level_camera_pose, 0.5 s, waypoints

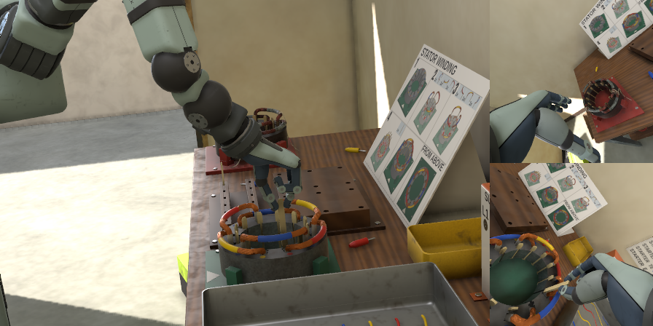R 12 424 1094, 1 100 1, 96 -1 26, 1, tips 13 30 104, 13 49 105, 5 37 61, -8 34 54. L -208 276 1791, 1 100 1, -93 1 -37, 81, tips 13 10 103, 18 -89 104, 3 -89 105, -11 -90 102. Base. Camera 574, -3 31 95, 99 10 0
R503606524501600501596499526001t500500500i500500500m500500500r500500500 L448569698501600501407501463081t500500500i500500500m500500500r500500500 B500500500

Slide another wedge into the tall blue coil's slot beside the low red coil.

R503609523501600501596499527001t500502500i500499500m500500501
